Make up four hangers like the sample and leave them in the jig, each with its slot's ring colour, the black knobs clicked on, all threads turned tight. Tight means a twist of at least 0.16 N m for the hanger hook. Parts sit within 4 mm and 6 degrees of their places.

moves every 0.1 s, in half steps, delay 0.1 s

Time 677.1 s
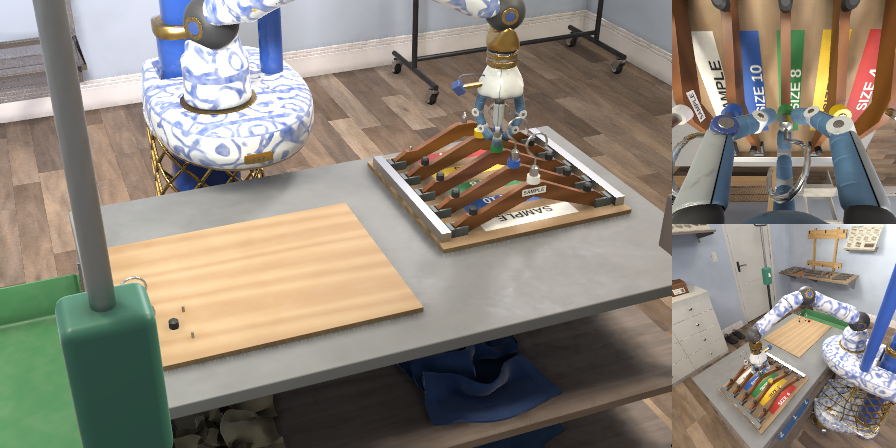C530 R572700670502600499509501600021t500481646i516509646m485509646e494610669

R500500500498392501500e496520477
R499500498500392500500
R500498500500392500500
R498500501498392501500
R500500500498398501500
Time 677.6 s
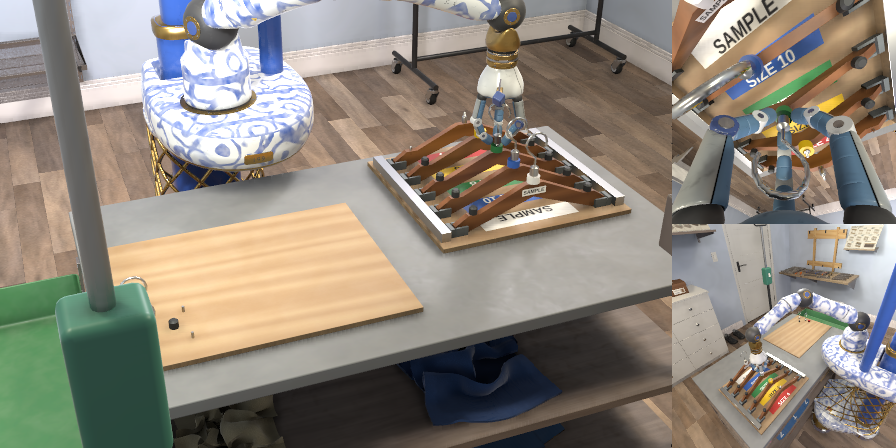C530 R572700670501600499425502566021t500481646i516509646m484510646e493615663

R500500500500422500500
R500498500500450500500
R500498500500476500500
hold
R499500498500500500500
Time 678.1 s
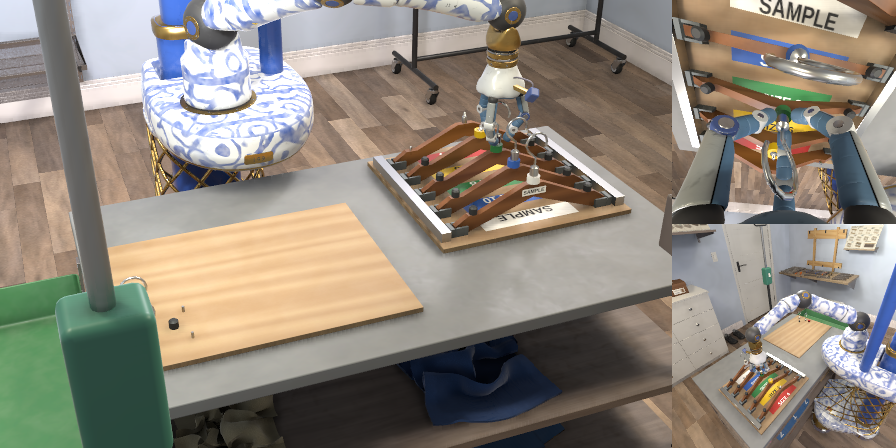C530 R572699670501600499400501499021t500481646i516509646m484510646e493617661

hold
Rt500503500i498499500m501499500
R500500500500498500500t500505500i496498500m503498500
hold
Rt500505500i496498500m504498500
Rt500499500i496498500m499500500
